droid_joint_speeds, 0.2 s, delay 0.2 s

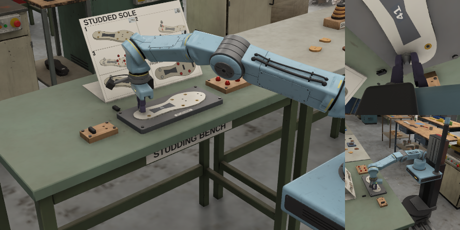R joints -30 70 -26 35 -2 93 94, 721 277 918, 0 0 -100, -95 30 0, 16. Torso joints 528. Base. Camera -480 1065 1608, 71 -54 -45, -62 -79 -3

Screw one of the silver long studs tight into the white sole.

[0.00, 0.00, 0.00, 0.00, 0.00, 0.00, 0.00, 1.00, 0.000, 0.000, 0.000, 0.00]
